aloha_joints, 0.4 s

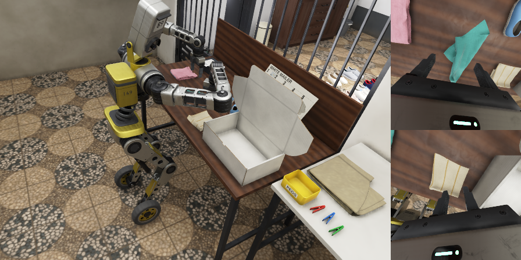R joints 101 53 -93 118 99 -92 30, 378 -196 942, 0 0 -100, 58 -81 0, 35. L joints 110 31 -108 93 107 -82 57, 467 124 942, 0 0 -100, -2 -100 0, 93. Torso joints 345. Base. Camera -437 -1236 1824, 44 63 -64, 86 -51 8
[1.916, 0.537, -1.877, 1.621, 1.865, -1.437, 0.994, 0.84, 1.771, 0.928, -1.620, 2.068, 1.730, -1.614, 0.517, 0.32, 0.345, 0.000, 0.000, 0.000]

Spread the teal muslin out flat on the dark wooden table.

[1.902, 0.581, -1.894, 1.690, 1.833, -1.407, 1.018, 0.71, 1.740, 0.693, -1.645, 1.873, 1.700, -1.565, 0.338, 0.32, 0.345, 0.000, 0.000, 0.000]
